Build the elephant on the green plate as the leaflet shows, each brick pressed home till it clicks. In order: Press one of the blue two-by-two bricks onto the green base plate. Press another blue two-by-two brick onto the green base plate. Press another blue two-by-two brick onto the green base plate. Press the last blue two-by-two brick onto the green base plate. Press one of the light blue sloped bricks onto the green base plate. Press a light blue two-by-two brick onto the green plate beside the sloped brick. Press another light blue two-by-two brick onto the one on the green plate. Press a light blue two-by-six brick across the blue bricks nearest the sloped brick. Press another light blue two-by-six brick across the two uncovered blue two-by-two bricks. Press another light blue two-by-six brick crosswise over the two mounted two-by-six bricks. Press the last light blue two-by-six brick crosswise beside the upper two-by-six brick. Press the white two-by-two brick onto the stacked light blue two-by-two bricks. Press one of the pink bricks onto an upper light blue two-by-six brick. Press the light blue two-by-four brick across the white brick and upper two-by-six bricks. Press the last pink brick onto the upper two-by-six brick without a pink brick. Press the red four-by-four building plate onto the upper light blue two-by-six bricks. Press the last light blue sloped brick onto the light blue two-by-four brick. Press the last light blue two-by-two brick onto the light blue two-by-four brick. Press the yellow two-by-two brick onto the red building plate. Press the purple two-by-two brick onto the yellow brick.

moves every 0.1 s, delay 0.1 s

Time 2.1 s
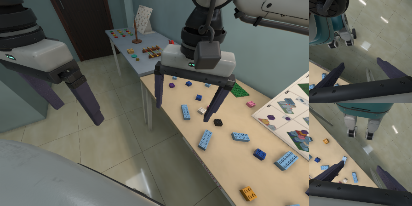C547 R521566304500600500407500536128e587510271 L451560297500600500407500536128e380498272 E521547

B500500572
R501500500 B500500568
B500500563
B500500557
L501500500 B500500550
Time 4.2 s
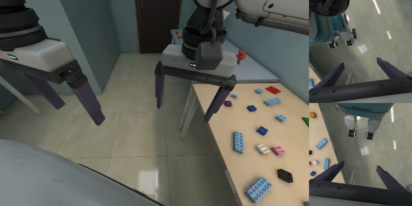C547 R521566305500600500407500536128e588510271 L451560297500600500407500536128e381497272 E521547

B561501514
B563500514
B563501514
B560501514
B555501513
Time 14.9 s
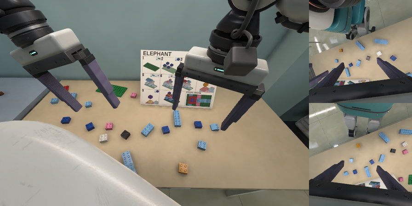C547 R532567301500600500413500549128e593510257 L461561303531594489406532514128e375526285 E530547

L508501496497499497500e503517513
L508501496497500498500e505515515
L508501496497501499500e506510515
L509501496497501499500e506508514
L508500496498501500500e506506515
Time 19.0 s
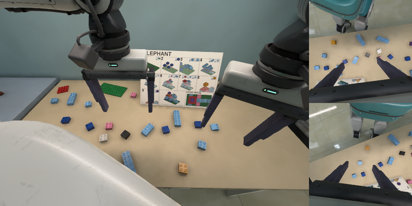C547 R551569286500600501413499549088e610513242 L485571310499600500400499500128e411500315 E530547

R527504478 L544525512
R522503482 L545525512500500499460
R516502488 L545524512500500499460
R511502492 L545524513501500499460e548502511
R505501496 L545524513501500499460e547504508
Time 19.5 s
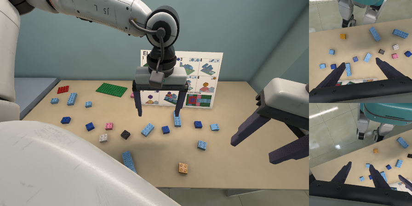C547 R561571278500600501413499549070e618516231 L507584316499600499400499499109e432498323 E530547

L546523513501500499460e546509507
L546523514501500499466e545513505
R500500500 L545523514e544516503
L545523514e543517500
L545523514
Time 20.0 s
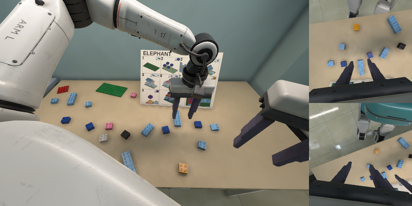C547 R562571277500600500413500549070e619517230 L534598323499600499400499499054e463506326 E530547

L544522513
L541521512
L535518511
L528515510
L517513507
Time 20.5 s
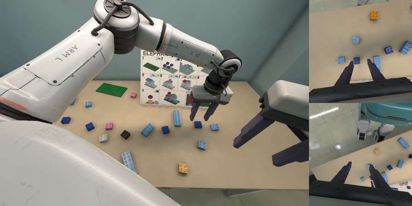C547 R562571277500600500413500549070e619517230 L553608328499600499400499500054e480517324 E530547

L507511504
L502506502
L501502501500500499500
hold
hold
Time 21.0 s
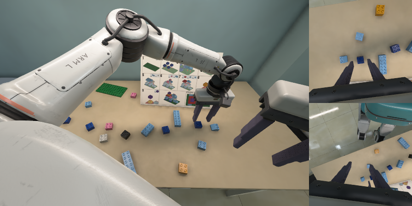C547 R562571277500600500413500549070e619517230 L556612330500600500400500500054e485522322 E530547

L500512501500500500492
L500523501
L500526501
L501521501
L500515500
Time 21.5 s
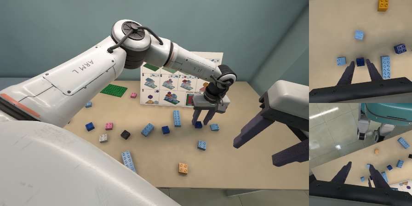C547 R562571277500600500413500549070e619517230 L556622330500600499400500500046e487528323 E530547

L500509500
hold
L500501500500500500460
L500500500500500500460
L500500500500500500469
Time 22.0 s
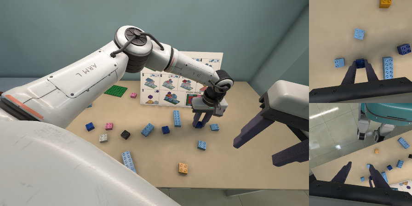C547 R562571277500600500413500549070e619517230 L556625330500600500400500500030e487529323 E530547

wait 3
L500493500
L499486501
L494484503500499500500e493486502
L487486505500497500500
L476489510500494500500
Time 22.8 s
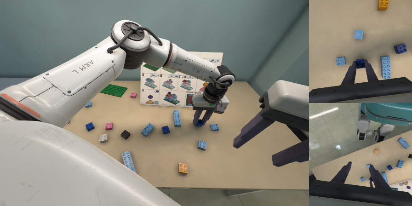C547 R562571277500600500413500549070e619517230 L555620331500600500400500499030e485525323 E530547

L465492514500491500500
L456492517500488500500
L452492518500487501500
L451492518500486501500e458484507
L450493518500485501500e457487505
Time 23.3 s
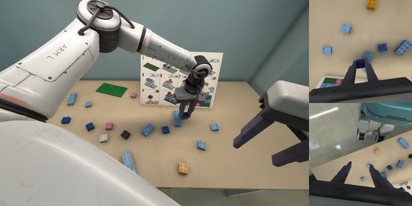C547 R562571277500600500413500549070e619517230 L533614339501600501402501479030e462516330 E530547

L450494517501485501500e453498506
L450495517501484501500
R500500500 L450495517500484501500e453505501
L450495518499484501500e452508498
L450497519499483501500e454508495
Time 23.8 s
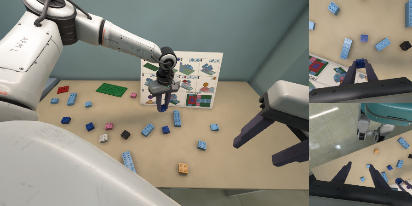C547 R562571277500600500413500549070e619517230 L508611347500600502412501453030e440515331 E530547

L451498519500483500500e455512493
L452499520500484500500e458513491
L452500522500484501500e464509489
L453501525500485501500
L454502527499485500500e472513489
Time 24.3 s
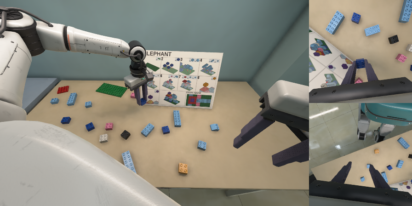C547 R562571277500600500413500549070e619517230 L481610358500600501430500428030e416521327 E530547

L455503528499485500500e476515490
L456503529500485500500e483509492
L458503531500486501500
L460503532501487500500
L462505531501488500500
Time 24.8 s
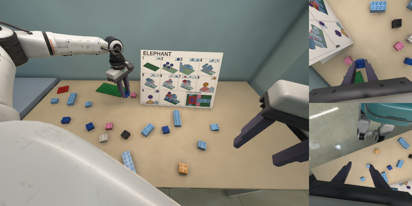C547 R562571277500600500413500549070e619517230 L457612374500600499453499412030e406527322 E530547

L466505528501489500500
L474505523500492501500
L481506518500494501500
L491509510
L497512503
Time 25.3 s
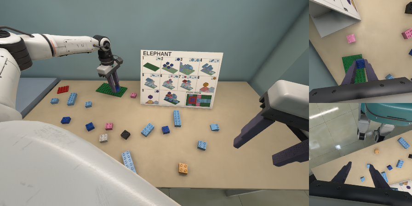C547 R562571277500600500413500549070e619517230 L439615388500600499471499404030e407530323 E530547

L500508500
hold
hold
L500500500
L500501500
L501504500501500500500
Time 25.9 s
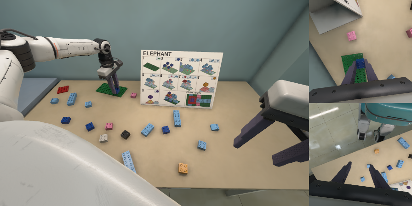C547 R562571277500600500413500549070e619517230 L439618388500600499470499404030e407531323 E530547

L503507500
L502508500
L501507501
L500505500
L500503500
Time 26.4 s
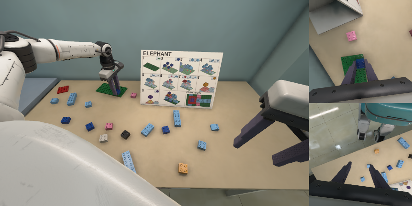C547 R562571277500600500413500549070e619517230 L440621388500600500471500404030e407532324 E530547

L499502500
L499502500
L499502500
L499503500
L500505500
L500508500
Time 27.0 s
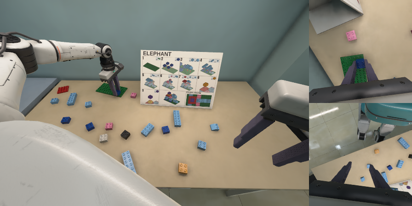C547 R562571277500600500413500549070e619517230 L440622388500600500471501404030e408532324 E530547

L500511500
L499511500
L499511500
hold
hold
L500506500
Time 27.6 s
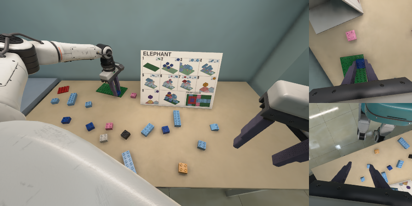C547 R562571277500600500413500549070e619517231 L440623389500600500471500404030e408533325 E530547

L500501499500500500511
L500500499
hold
hold
hold
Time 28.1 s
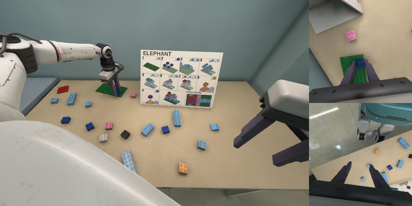C547 R562571277500600500413500549070e619517230 L440623388500600500471500404041e407533324 E530547

hold
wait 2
L500492500e500495500
L499485500e498491498
L496480496500499500500
L490480490500497500500
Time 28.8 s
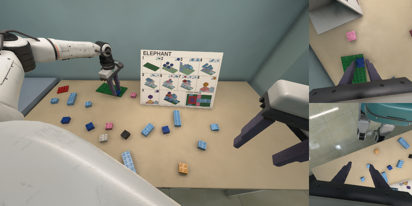C547 R562571277500600500413500549070e619517230 L440619388500600501471501404041e406530322 E530547

L481481482500495500500
L473484473499493500513
L467489467499492499500
L464493464500492499500
L462496463499492500500
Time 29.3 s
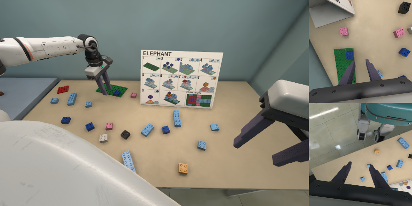C547 R562571277500600500413500549070e619517230 L426610374501600501482501402041e387533307 E530547

L462498464499491500500
L461500465499491500500
L460502465499492501500e480526458
L460502465499492501500
L462502465499492500500
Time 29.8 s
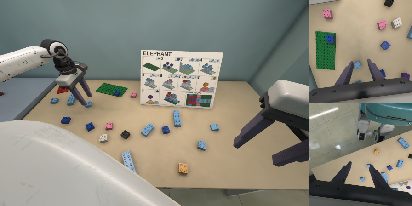C547 R562571277500600500413500549070e619517230 L405610355501600501498501400054e374547283 E530547

L462502465499493501500
L465501467499494501500e495517464
L470502472499495501500e497511470
L477503478499496500500e497500476
L485506486e497494484
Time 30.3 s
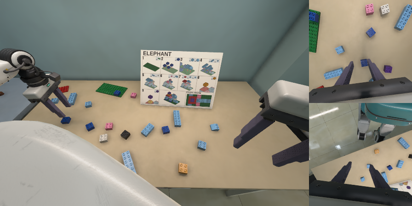C547 R562571277500600500413500549070e619517230 L388610339501600501509500400054e371554266 E530547

L493508494e499498493
L498506498e500500498
L500502500500499501500
hold
L500500500500500500500
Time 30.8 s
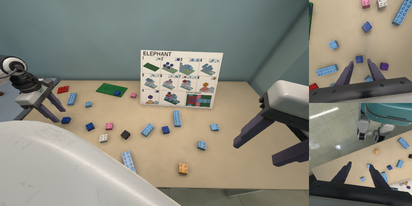C547 R562571277500600500413500549070e619517230 L384613335500600500511500401054e371553261 E530547

L500500500
L500501501500500500492
L500508502
L500517503
L500521503
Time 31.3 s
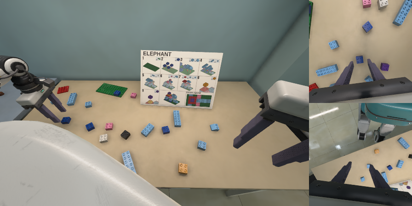C547 R562571277500600500413500549070e619517230 L384615335500600500512500401054e371553261 E530547

L500520502e501505501
L500515500e501505500
L501510500
L500506500
L500502500500499500460
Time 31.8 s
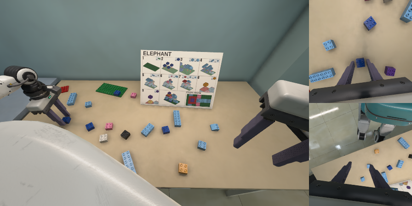C547 R562571277500600500413500549070e619517230 L384624336500600500511500401046e371553262 E530547

L500501500500499500460
L500500500500500500460
hold
hold
L500500500500500500468
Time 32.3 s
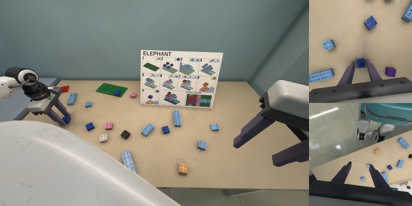C547 R562571277500600500413500549070e619517230 L384624336500600500512500401031e371553262 E530547

hold
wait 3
L500493500
L501486500
L504485504500501500500
L507487510500502500500
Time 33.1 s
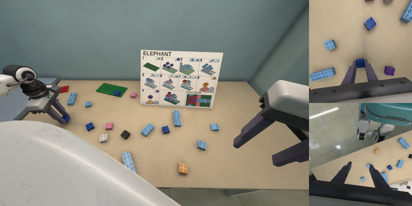C547 R562571277500600500413500549070e619517230 L384620336500600500512500401030e371552263 E530547

L514490521500504500500e502496523
L521492529500506500500e504493533
L526493536500509500500e507487542
L528494539500510500500
L530495541501510500500
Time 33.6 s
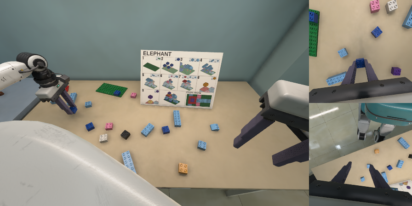C547 R562571277500600500413500549070e619517230 L393616348500600499502499400030e372548276 E530547

L530495541501510500500
L530497541501510500500
L530498541501510500500
L529499542500509500500
L529498542500508499500e536482540
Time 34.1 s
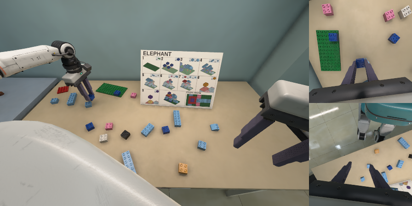C547 R562571277500600500413500549070e619517230 L411614373500600499482499402030e387534307 E530547

L527498538501507499500e535486534
L523498534502505500500e533491528
L518502527501504500500
L514504520501503500500
L507508510
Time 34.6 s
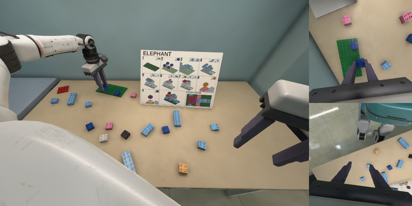C547 R562571277500600500413500549070e619517230 L422614390500600499472499404030e402530320 E530547

L502510503
L500508500
hold
hold
hold
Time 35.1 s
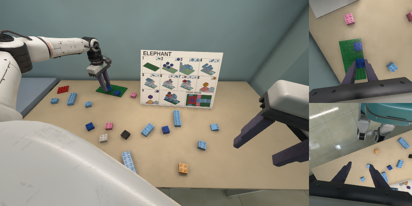C547 R562571277500600500413500549070e619517230 L424617393500600500471500404030e405531322 E530547

L500504500
L501508500499501500500
L501508500
L500506500500500500500
L500505500
L499503500
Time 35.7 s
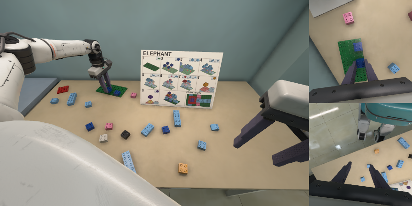C547 R562571277500600500413500549070e619517230 L425620393500600500470500405030e406533323 E530547

L499502500
L499502500
L500502500
L500502500
L500504500
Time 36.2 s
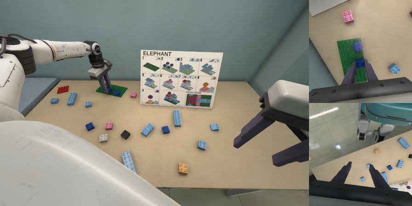C547 R562571277500600500413500549070e619517230 L424622393500600500470500405030e407533323 E530547

L500507500
L500509500
L500510500
hold
hold
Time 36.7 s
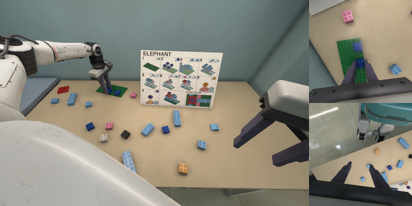C547 R562571277500600500413500549070e619517230 L424623394500600500470500405030e407534324 E530547

hold
L500504500
L500501500500500500511
L500500500
hold
hold
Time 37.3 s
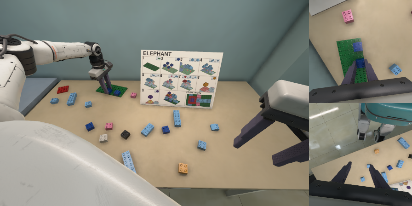C547 R562571277500600500413500549070e619517230 L424622393500600500470500405030e407533323 E530547

hold
hold
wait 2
L500492500
L501485499
L505484494500498500500
